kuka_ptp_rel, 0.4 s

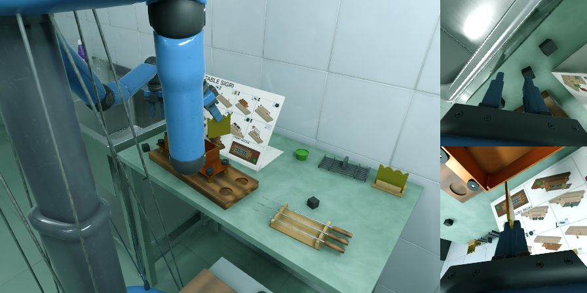R joints -24 -1 127 -31 -112 54, 442 -168 216, 35 -36 -86, 71 70 -1, 4. L joints -5 27 74 0 -101 -164, 591 171 106, -1 0 -100, 20 -98 0, 36. Torso joints 830. Base. Camera -522 -521 704, 81 29 -51, 34 -94 0

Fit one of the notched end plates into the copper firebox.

R: PTP_REL {A1 -13.77, A2 4.92, A3 -5.08, A4 -1.01, A5 -1.34, A6 2.53}
R: GRIP(0.0)
